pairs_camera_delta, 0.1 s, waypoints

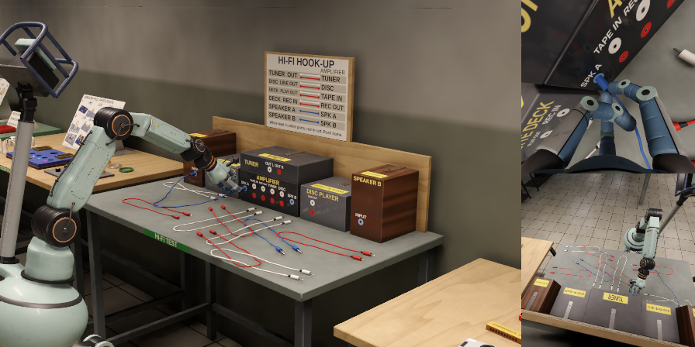R -86 57 2607, 64 58 51, -40 82 -42, 15, tips 0 28 101, 10 2 143, -7 1 143. Base. Camera 745, 0 -97 -24

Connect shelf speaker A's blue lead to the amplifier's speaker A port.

position x=-3 y=+2 z=-3 rotation rx=+0.3 ry=+0.4 rz=-0.1 grip=-4 thumb thumb_x=+0 thumb_y=+0 thumb_z=-1 index index_x=-15 index_y=-2 index_z=-7 middle middle_x=+13 middle_y=-3 middle_z=-8 | base forward=+0 left=+0 turn_left=+0.0
